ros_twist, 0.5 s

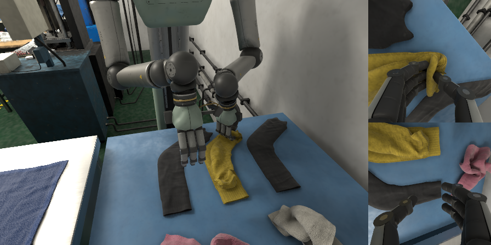R 547 -46 980, 32 0 -95, 95 -1 32, 46, tips 0 -32 145, 23 31 147, 0 31 147, -23 31 147. L 375 163 871, -8 24 -97, -50 83 25, 9, tips 0 15 145, 23 -11 147, 0 -12 147, -23 -11 147. Base. Camera 898 -130 1378, -77 15 -62, 21 98 -2

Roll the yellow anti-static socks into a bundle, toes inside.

right_twist: {linear: {x: -0.001, y: 0.001, z: 0.000}, angular: {x: 0.00, y: 0.00, z: 0.00}}
right_gripper: {position: 0.046}
right_thumb: {thumb_x: 0.000, thumb_y: 0.000, thumb_z: 0.000}
right_index: {index_x: 0.000, index_y: 0.000, index_z: 0.000}
right_middle: {middle_x: 0.000, middle_y: 0.000, middle_z: 0.000}
right_ring: {ring_x: 0.000, ring_y: 0.000, ring_z: 0.000}
left_twist: {linear: {x: -0.007, y: 0.012, z: 0.033}, angular: {x: -0.33, y: -0.14, z: 0.02}}
left_gripper: {position: 0.056}
left_thumb: {thumb_x: 0.000, thumb_y: 0.026, thumb_z: -0.002}
left_index: {index_x: 0.000, index_y: -0.034, index_z: -0.002}
left_middle: {middle_x: 0.000, middle_y: -0.030, middle_z: -0.003}
left_ring: {ring_x: 0.000, ring_y: -0.032, ring_z: -0.002}
cmd_vel: {linear: {x: 0.000, y: 0.000}, angular: {z: 0.000}}
